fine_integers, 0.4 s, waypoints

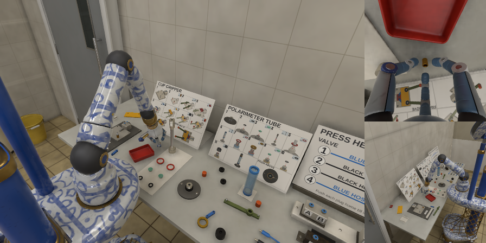R 522 140 831, 30 2 -95, 61 76 21, 34, tips 0 -25 147, 21 12 147, -22 13 146. Base. Camera -164 -531 1631, 66 49 -57, 61 -79 2
52185,14041,83095,9792,26854,1837,3357,0,-2467,14674,2122,1233,14651,-2167,1273,14631,0,0,0

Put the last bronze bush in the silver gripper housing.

52433,14048,82160,9786,26844,1850,3324,0,-2473,14673,2196,1230,14658,-2103,1230,14636,-1,0,1
